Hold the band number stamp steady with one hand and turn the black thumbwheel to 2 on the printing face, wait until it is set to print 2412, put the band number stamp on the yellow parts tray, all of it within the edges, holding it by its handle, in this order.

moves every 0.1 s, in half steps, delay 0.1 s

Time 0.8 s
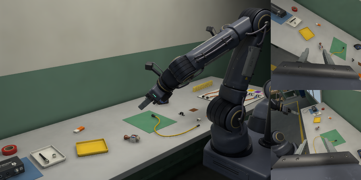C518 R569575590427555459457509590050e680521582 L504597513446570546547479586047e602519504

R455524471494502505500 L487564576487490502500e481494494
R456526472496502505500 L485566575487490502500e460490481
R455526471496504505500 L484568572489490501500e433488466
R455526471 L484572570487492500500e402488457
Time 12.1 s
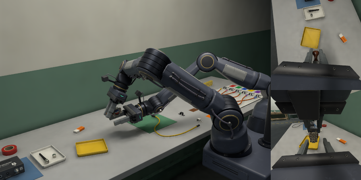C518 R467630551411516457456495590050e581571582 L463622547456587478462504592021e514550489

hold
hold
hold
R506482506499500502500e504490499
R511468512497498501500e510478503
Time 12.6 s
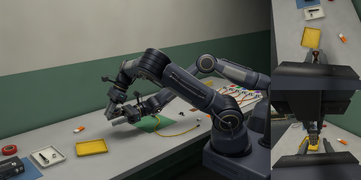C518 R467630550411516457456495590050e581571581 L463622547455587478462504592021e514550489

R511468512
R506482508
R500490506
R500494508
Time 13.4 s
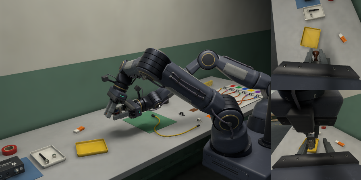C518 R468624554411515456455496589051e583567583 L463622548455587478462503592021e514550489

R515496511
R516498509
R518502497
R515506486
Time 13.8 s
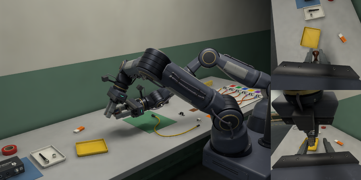C518 R471624555411515456455496589050e584565585 L463622547455587478462503592021e514550489

R512504483
hold
hold
hold
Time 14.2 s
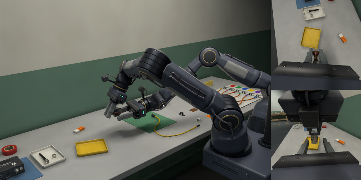C518 R473625553411515456455496589050e584565584 L463622547455587478462504592021e514550489

R533500515502504492500 L496500492
R564502531507508485500 L489506482501498503500
R587500538510514476500 L480520464503496503500
R592502535511516470500 L474534456503494503500e494516473
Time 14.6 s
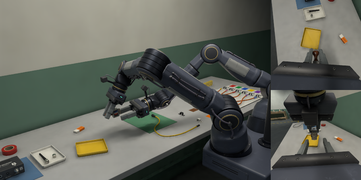C518 R480625557411522460458496591050e590555585 L462624545455587478461503592021e514550486

R592498527511518466500 L468546448503494503500
R582498519509518465500 L471548457503494503500
R577494516509520465500 L479542466
R573496515509518465500 L488534479501496503500
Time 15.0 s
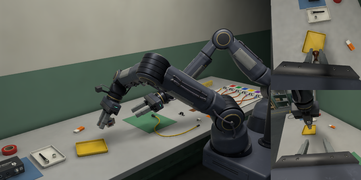C518 R498625562415545474470498595050e602539581 L455633535455586478457500590021e512554482

R563496512507516471500 L495516490
R551498512505512478500
R530498505502506488500 L503498499
hold
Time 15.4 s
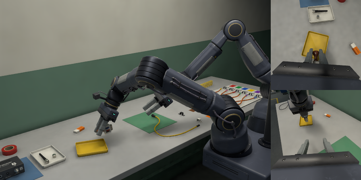C518 R509625565422560484480499598050e610533580 L454637533454586478456500590021e511555481

R504500501
hold
L499498497
L479506487
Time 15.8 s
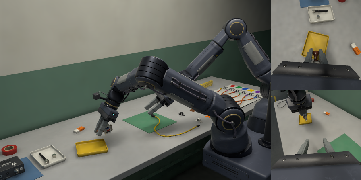C518 R510625565423561484480499598050e610533580 L454637533454586478456500590021e511555481

R503498499 L455518475
L441534469
L443544469500502500500e477546493
L460546479e479544493
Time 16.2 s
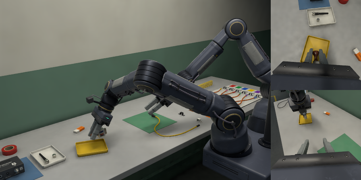C518 R510625565423561484480499598050e610533580 L444642528455586478456500590021e508562480

L481540488
L495524496
L501514498500500500500
L502506501
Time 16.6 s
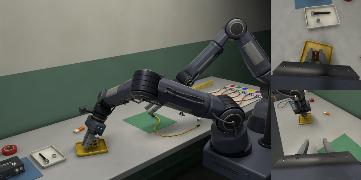C518 R510625565423561484480499598050e610533580 L440650526454586478457500590021e506566480

hold
hold
L502498501500500500512
hold
hold
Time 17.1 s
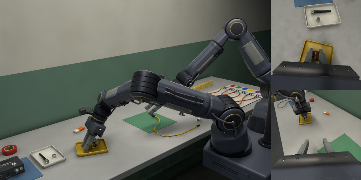C518 R510625565423561484480499598050e610533580 L440651526455586478457500590027e506567480

hold
hold
hold
L506476500500500500522
L510452503
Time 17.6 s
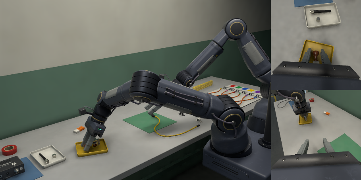C518 R510625565423561484480499598050e610533580 L440650526455586478457500590047e506566480

L522432509
L533428515
L544424520
L548428521
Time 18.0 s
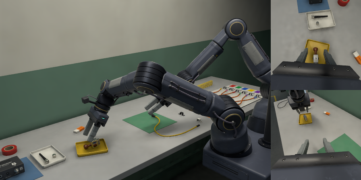C518 R510625565423561484480499598050e610533580 L445635529454586478457500590055e511557480

L544438520e521468500
L533452515
L517472505
hold
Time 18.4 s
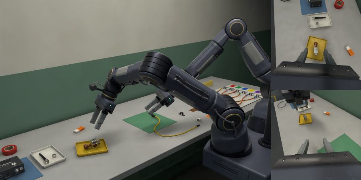C518 R510625565423561484480499598050e610533580 L452625532455586478457500590055e515551480

hold
hold
hold
hold
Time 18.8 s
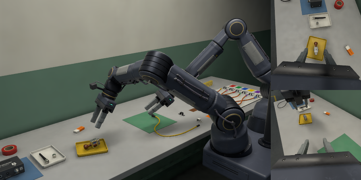C518 R510625565423561484480499598050e610533580 L452626532455586478457500590055e515551480

hold
hold
hold
hold
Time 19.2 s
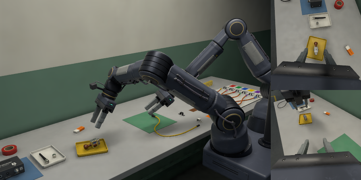C518 R510625565423561484480499598050e610533580 L452626532455586478457500590055e515551480

hold
hold
hold
hold
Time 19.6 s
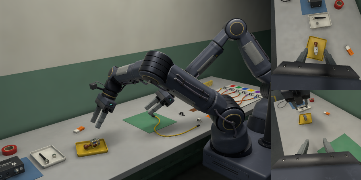C518 R510625565423561484480499598050e610533580 L452626532455586478457500590055e515551480

hold
hold
hold
hold
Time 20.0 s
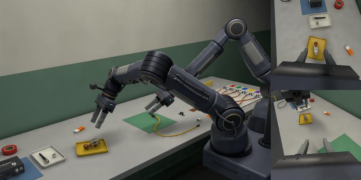C518 R510625565423561484480499598050e610533580 L452626532455586478457500590055e515551480

done
